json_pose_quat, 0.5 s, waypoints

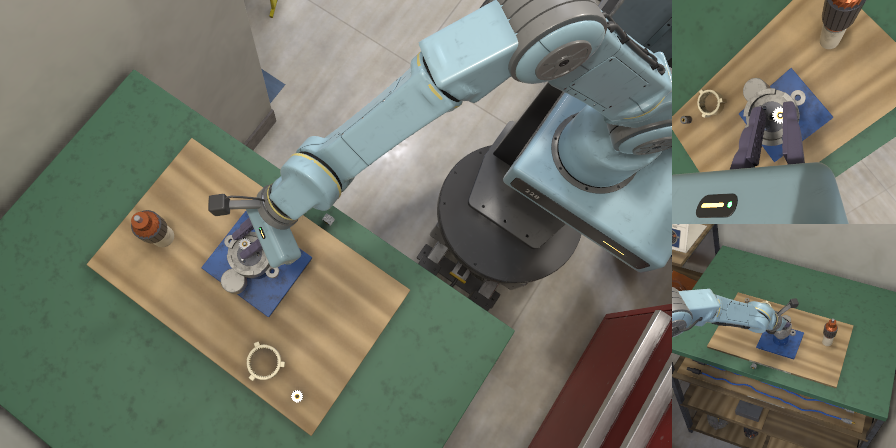R 599 -402 140, 62 -34 -70, -49 -87 -1, 21. Base. Camera 660 -175 975, -19 -14 -97, -59 81 0
{"arm": {"position": [0.599, -0.402, 0.140], "rotation": [0.092, 0.893, -0.234, 0.373], "gripper": 0.021}, "base": [0.000, 0.000, 0.000]}

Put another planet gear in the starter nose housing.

{"arm": {"position": [0.648, -0.330, 0.146], "rotation": [0.078, 0.901, -0.195, 0.379], "gripper": 0.028}, "base": [-0.001, 0.000, 0.000]}
